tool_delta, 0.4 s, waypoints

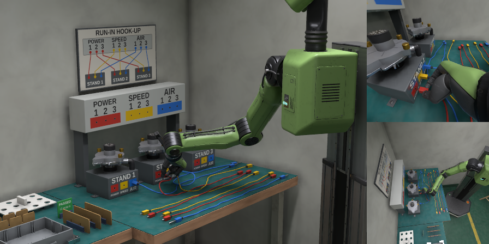R -74 685 2197, -49 81 33, 69 13 71, 1, tips 15 36 124, 16 57 125, 7 45 62, -10 43 56. Base. Camera 733, 0 21 98, 100 1 0

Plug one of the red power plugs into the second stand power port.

R506500504501501500499t504526489i505474488m500500500r500500500 B500500500
